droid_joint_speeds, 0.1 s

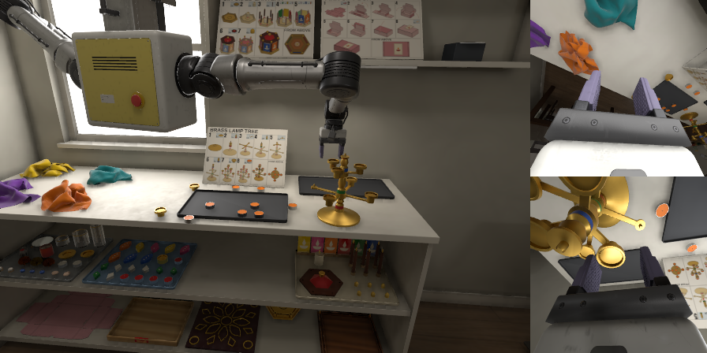R joints 38 94 -61 105 87 -67 -2, 351 -574 249, 0 0 -100, -26 96 0, 62. L joints 8 126 -30 134 106 -52 -117, 290 459 381, 0 0 -100, 60 -80 0, 52. Torso joints 581. Base. Camera -802 -692 570, 89 30 -35, 32 -95 1

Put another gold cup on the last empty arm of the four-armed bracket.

[0.00, -0.13, 0.11, 0.65, -0.30, -0.12, 0.66, 0.34, -0.01, 0.00, 0.01, 0.00, 0.00, 0.00, 0.01, 0.44, 0.000, 0.000, 0.000, 0.00]
